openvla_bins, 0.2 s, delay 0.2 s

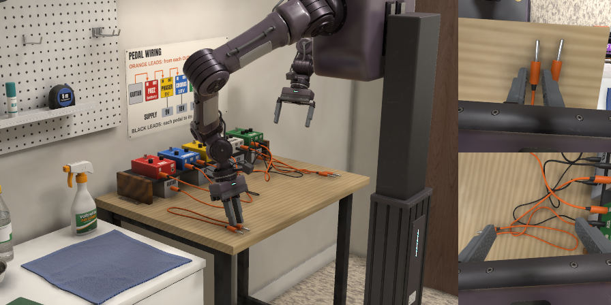R 225 -110 2346, -22 96 -15, -88 -13 45, 110. L 20 195 1874, 23 97 8, -66 21 -72, 20. Base. Camera 741, 1 -96 -28

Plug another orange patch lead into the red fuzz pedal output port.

128 128 128 128 128 128 255 128 128 128 127 128 127 1 128 128 128
